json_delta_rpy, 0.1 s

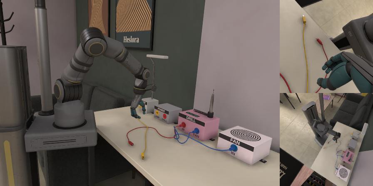R 410 24 113, 47 19 -86, -83 -23 -51, 22, tips 12 22 104, 18 57 105, 4 57 105. Base. Camera 126 -905 460, 27 93 -23, 96 -27 4

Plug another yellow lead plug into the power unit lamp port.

{"arm": {"position": {"x": -4.2, "y": -18.6, "z": -2.4}, "rotation": {"roll": -2.1, "pitch": 2.0, "yaw": -2.7}}}
